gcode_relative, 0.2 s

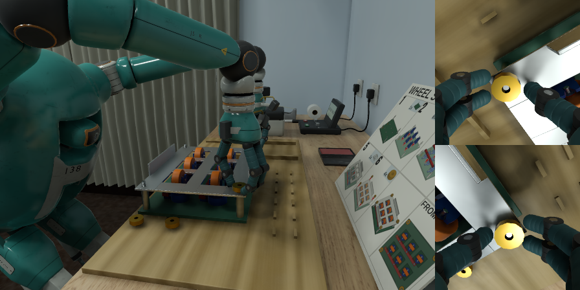R 602 -135 845, -1 -1 -100, 85 -53 0, 29, tips 0 -23 145, 12 23 146, -12 22 146. L 601 143 846, 0 -1 -100, -56 -83 0, 32, tips 0 25 145, 12 -25 147, -12 -24 147. Base. Camera 680 -649 1083, -22 93 -29, 98 22 -4

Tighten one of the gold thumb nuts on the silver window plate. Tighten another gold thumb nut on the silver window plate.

T1 G91 G1 X-0.6 Y-0.5 Z-0.4 A0.2 B0.1 C25.5 S31.0
T1 M100 (thumb) 0.0 -1.6 0.0
T1 M100 (index) 0.0 1.1 0.0
T1 M100 (middle) 0.0 1.2 0.9
T2 G91 G1 X0.5 Y-0.8 Z0.2 A0.0 B0.0 C25.5 S32.2
